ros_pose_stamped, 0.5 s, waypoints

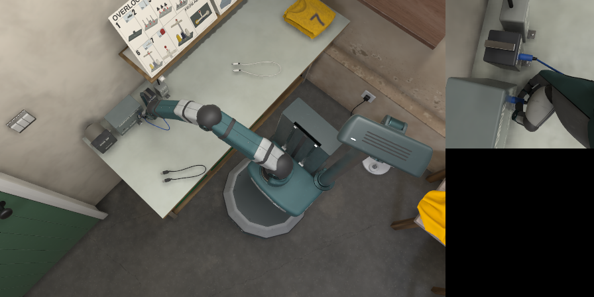R 303 -680 39, 63 -54 -56, -62 8 -78, 1, tips 15 35 106, 18 57 108, 7 45 63. Base. Camera 444 110 1583, -20 -23 -95, -72 69 -2
pose: {position: {x: 0.3032, y: -0.6801, z: 0.0386}, orientation: {x: -0.505, y: 0.724, z: -0.454, w: 0.119}}
gripper: {position: 0.0013}
thumb: {thumb_x: 0.0147, thumb_y: 0.0346, thumb_z: 0.1059}
index: {index_x: 0.0184, index_y: 0.0571, index_z: 0.1080}
middle: {middle_x: 0.0067, middle_y: 0.0447, middle_z: 0.0627}
base: {forward: 0.0000, left: 0.0000, turn_left: 0.000}

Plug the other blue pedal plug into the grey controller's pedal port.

pose: {position: {x: 0.3032, y: -0.6773, z: 0.0386}, orientation: {x: -0.509, y: 0.721, z: -0.454, w: 0.122}}
gripper: {position: 0.0002}
thumb: {thumb_x: 0.0172, thumb_y: 0.0387, thumb_z: 0.1038}
index: {index_x: 0.0194, index_y: 0.0516, index_z: 0.1057}
middle: {middle_x: 0.0067, middle_y: 0.0445, middle_z: 0.0629}
base: {forward: 0.0003, left: 0.0000, turn_left: 0.001}
